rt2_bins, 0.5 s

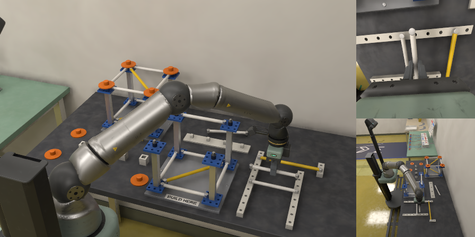R 485 -508 68, 1 -1 -100, 100 1 1, 11. Base. Camera -714 -633 1032, 78 31 -54, 36 -93 -2

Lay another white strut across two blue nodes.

0 94 185 190 128 128 128 255 128 128 128
